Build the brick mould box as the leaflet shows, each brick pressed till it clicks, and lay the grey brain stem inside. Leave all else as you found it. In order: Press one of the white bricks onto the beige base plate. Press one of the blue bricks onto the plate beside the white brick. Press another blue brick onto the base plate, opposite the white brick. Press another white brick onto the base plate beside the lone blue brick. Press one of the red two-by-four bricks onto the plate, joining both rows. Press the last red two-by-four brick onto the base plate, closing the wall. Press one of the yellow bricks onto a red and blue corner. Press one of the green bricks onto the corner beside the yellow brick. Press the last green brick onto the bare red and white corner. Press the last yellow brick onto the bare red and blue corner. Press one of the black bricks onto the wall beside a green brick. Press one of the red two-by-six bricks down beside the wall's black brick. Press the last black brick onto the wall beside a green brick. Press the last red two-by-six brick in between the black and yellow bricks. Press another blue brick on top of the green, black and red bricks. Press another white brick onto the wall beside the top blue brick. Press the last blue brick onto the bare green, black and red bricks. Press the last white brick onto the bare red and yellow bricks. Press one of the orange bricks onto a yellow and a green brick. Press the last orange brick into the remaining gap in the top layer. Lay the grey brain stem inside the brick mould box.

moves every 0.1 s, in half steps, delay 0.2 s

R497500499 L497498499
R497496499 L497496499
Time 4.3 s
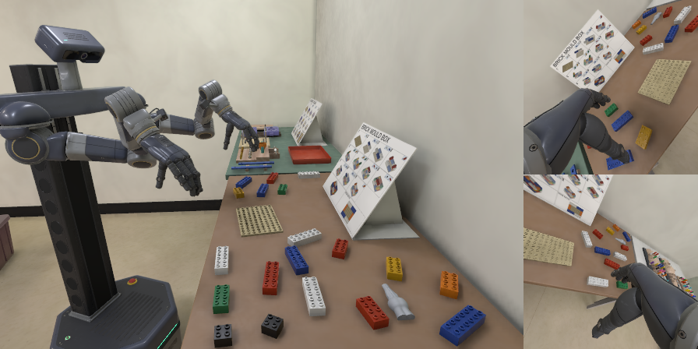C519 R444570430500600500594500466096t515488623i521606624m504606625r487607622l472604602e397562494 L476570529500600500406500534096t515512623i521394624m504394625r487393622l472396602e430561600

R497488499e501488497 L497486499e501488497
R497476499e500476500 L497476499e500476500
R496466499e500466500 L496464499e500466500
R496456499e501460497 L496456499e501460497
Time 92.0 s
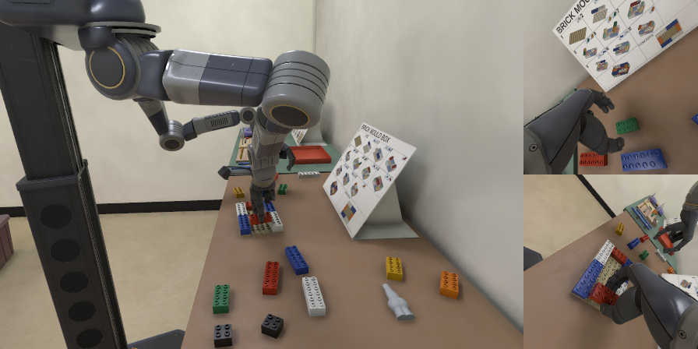C519 R495605455508600495485507599026t516526624i524566625m507566625r490543556l478541551e512510369 L514592533500600500400500496058t515490624i523417625m506417625r490460566l479461559e412557533

R496504499
R494504498503500503500
R497508497504500506500
R501512496506500508500e506484513
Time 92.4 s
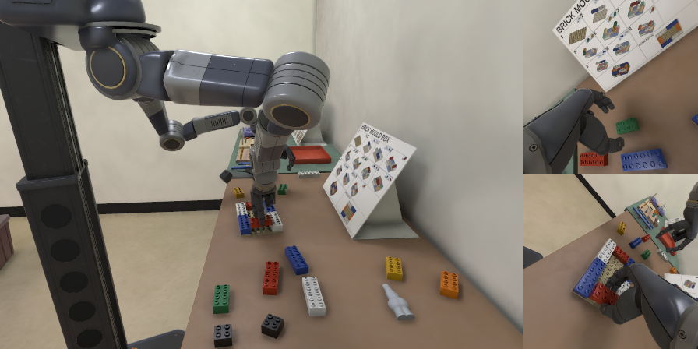C519 R495607455506600496484505599026t516526624i524566625m507566625r490543556l478541551e512510369 L514592533500600500400500496058t515490624i523417625m506417625r490460566l479461559e412557533

R503512497507500511500e506486515
R503510499508500509500e503494505
R501508498e499506497
R499506497e495518490
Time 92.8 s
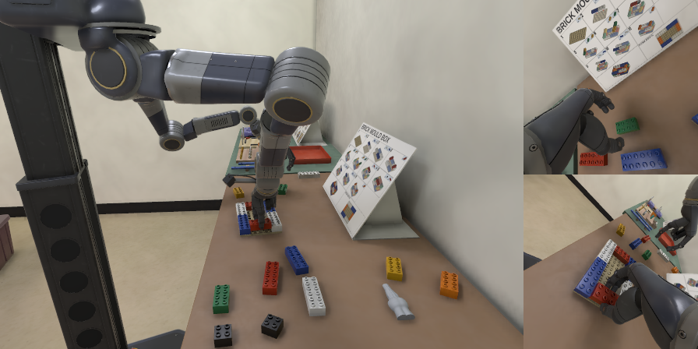C519 R496610454499600500484499599026t516526624i524566625m507566625r490543556l478541551e513508371 L514592533500600500400500496058t515490624i523417625m506417625r490460566l479461559e412557533

R498506499e494522487
R496506501e494522492
hold
R496504499
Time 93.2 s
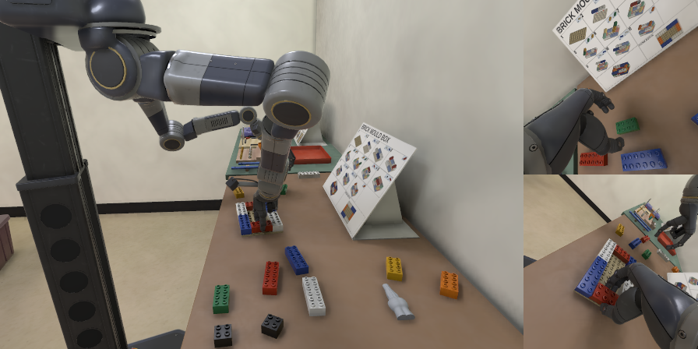C519 R496611454499600501484499599026t516526624i524566625m507566625r490543556l478541551e512511369 L514591533500600500400500496058t515490624i523417625m506417625r490460566l479461559e412557533

hold
hold
R496510499e496516499
R496514499e492528493
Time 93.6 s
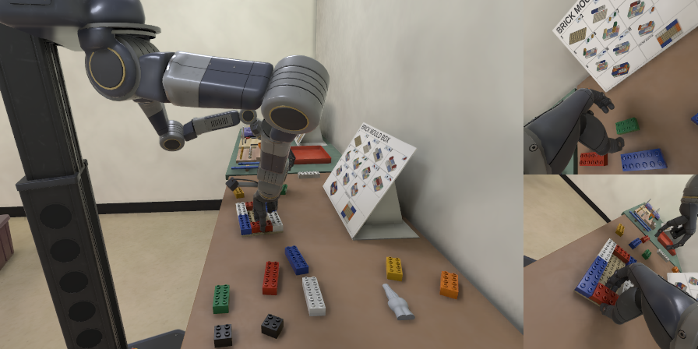C519 R496611454499600501484499599026t516526624i524566625m507566625r490543556l478541551e512511369 L514592533500600500400500496058t515490624i523417625m506417625r490460566l479461559e412557533

R496520499e490534492
R496526499e490534492
R496524499t503534486i497484495m498485494e490532492
R496526499e488536492
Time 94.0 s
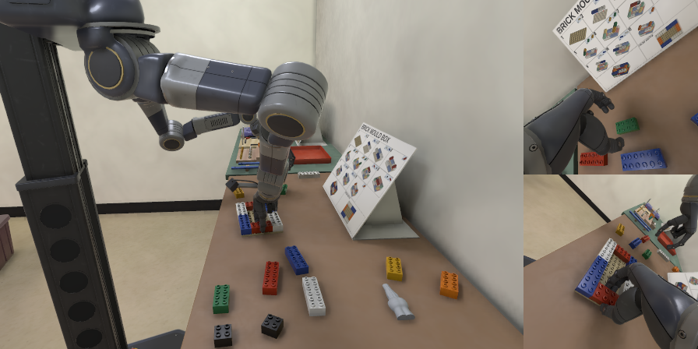C519 R496612454499600501484498599025t516525624i524566624m507566624r490543556l478541551e510515367 L514591533500600500400500496058t515490624i523417625m506417625r490460566l479461559e412557533

Re488534492
R499524497e489530494
R499516497e493518496
R499510497
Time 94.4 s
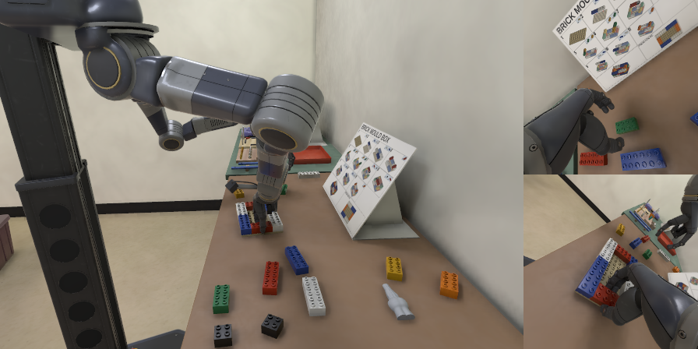C519 R496613455499600502484498599026t515524624i523565624m506565623r490543556l478541551e509519365 L514591533500600500400500496058t515490624i523417625m506417625r490460566l479461559e412557533

R499504497
R499500497
hold
hold
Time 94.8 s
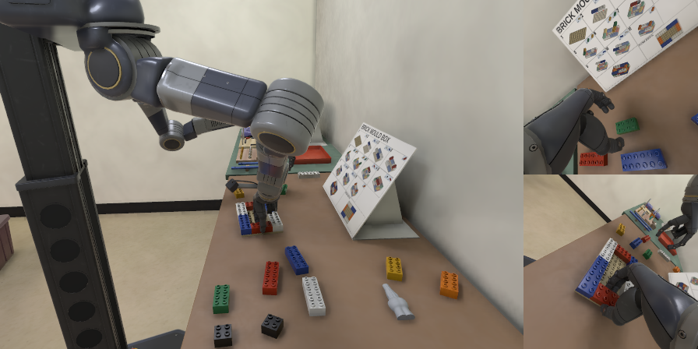C519 R496612454499600501484499599026t515525624i523565624m506565624r490543556l478541551e509519364 L514592533500600500400500496058t515490624i523417625m506417625r490460566l479461559e412557533

R499500497t502527492i499488497m500489496
R498498499t501509498i500496499m500496499
Rt500499500i500501500m500501500
R498496499t500498500i500502500m500502500
R497488497t500497500i499503500m500503500
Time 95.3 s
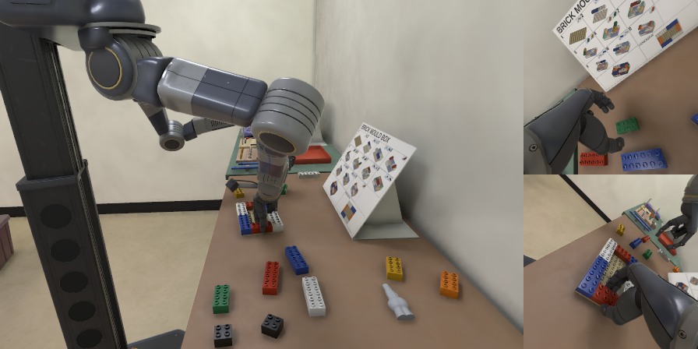C519 R496612454499600501484499599027t515524624i523566625m506566625r490543556l478541551e509519364 L514592533500600500400500496058t515490624i523417625m506417625r490460566l479461559e412557533

R499476497500502500500t500496500i500504500m500504500
R509464490500508500500t500489500i500512500m500512500r500500503l500500503
R523460482500518500500t500488500i501513500m500514500r500499504l500499503
R535472476500528500500t500491500i500511500r500498507l501498506
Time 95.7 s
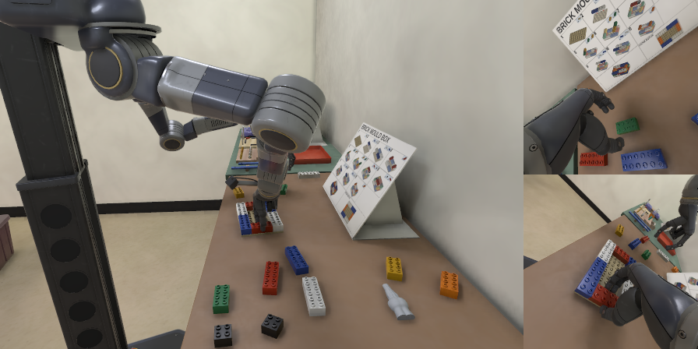C519 R496609454499600501485499599035t515520624i523570625m506570625r490543556l478541551e509516362 L514591533500600500400500496058t515490624i523417625m506417625r490460566l479461559e412557533

R545488471500536500500t500496500i500505500m500505500l500499504
R551498466500538500500r500501503l500500503
R551500466500538500500r500500502l500500502
R551500466498538499500r500500502e466530461
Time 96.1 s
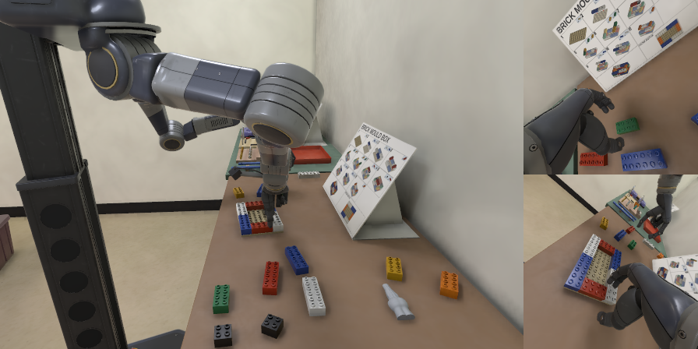C519 R507604447499600501512499599058t515510624i523583625m506583625r490541563l478540557e504516352 L514592533500600500400500496058t515490624i523417625m506417625r490460566l479461559e412557533

R549500466498540499500t500501500e465532465
R549500466501540498500l501500501
R551498468501538498500r500499501
R551498466498538499500
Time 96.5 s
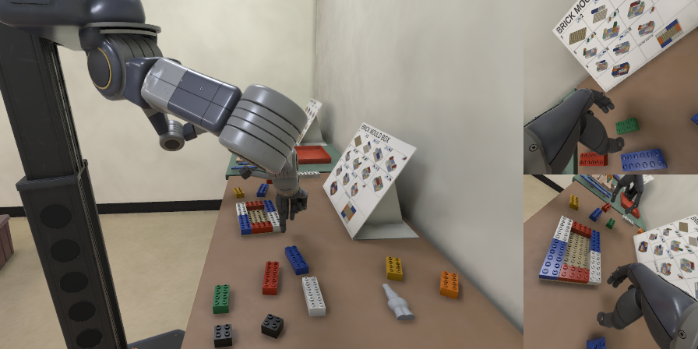C519 R518604440499600501540499591058t515510624i523583625m506583625r490541565l478540559e496523344 L514592533500600500400500496058t515490624i523417625m506417625r490460566l479461559e412557533

R551500466498538499500
R551500468500538500500
R549500468500538500500
R549498466501538498500
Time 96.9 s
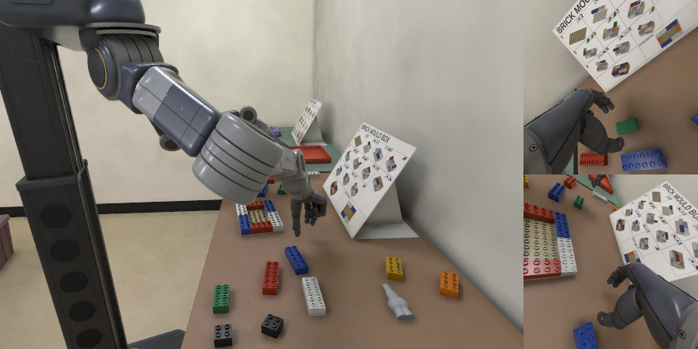C519 R528604434499600501562500578058t515510624i523583625m506583625r490540566l479540559e489531341 L514591533500600500400500496058t515490624i523417625m506417625r490460566l479461559e412557533

R551498468501538498500
R551500468498538499500e494520511
R551500468498538499500e500516513
R551498466500538500500
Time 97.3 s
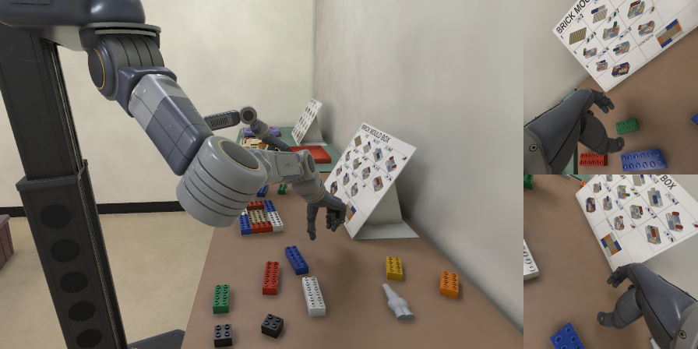C519 R540604426500600501582500557058t515510624i523583625m506583625r490540566l479540559e485537341 L514591533500600500400500496058t515490624i523417625m506417625r490460566l479461559e412557533

R551498466500538500500
R549498468499538497500
R549498468499538497500
R551500468500538500500
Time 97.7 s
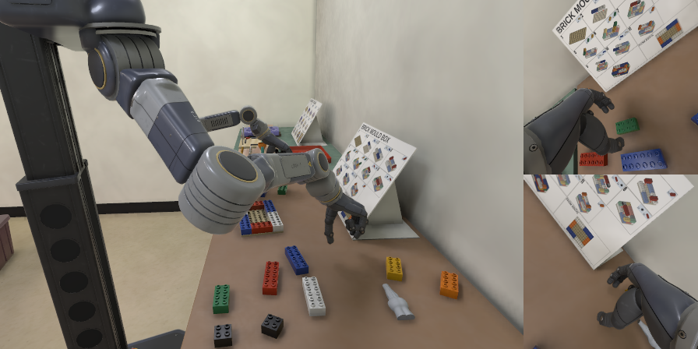C519 R551604419500600501595500531058t515510624i523583625m506583625r490540566l479540559e485541345 L514592533500600500400500496058t515490624i523417625m506417625r490460566l479461559e412557533

R551500468500538500500e521502526
R551500468500538500500e525498527
R551498466498538499500e526498530
R551500466498538499500e525498532
